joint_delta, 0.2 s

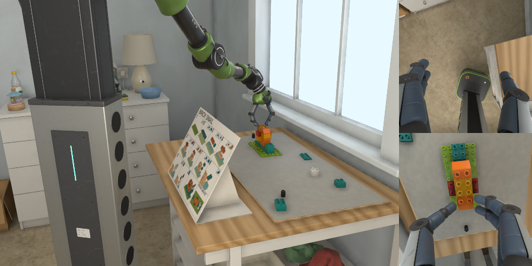R joints 20 38 39 -36 -61 -124, 620 -484 123, -19 -1 -98, -41 91 7, 33, tips 0 -25 144, 12 24 146, -12 25 146. L joints 8 -2 122 37 -104 103, 476 220 281, 19 10 -98, 19 -98 -6, 126, tips 0 75 145, 12 -74 147, -12 -74 147. Torso joints 757. Base. Camera -1126 -646 634, 92 24 -30, 24 -97 -4

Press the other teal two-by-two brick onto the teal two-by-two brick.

R513467600520437472509t500495501i500505501m500504500 L500500500500500500500 B500500500
